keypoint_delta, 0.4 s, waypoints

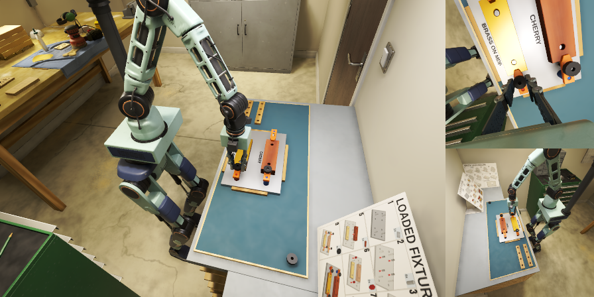R 0 708 592, 0 100 1, 95 0 -30, 30. Base. Camera 786, -6 72 69, 100 8 0

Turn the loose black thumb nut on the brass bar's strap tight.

R500500500509500495491500505 B500500500
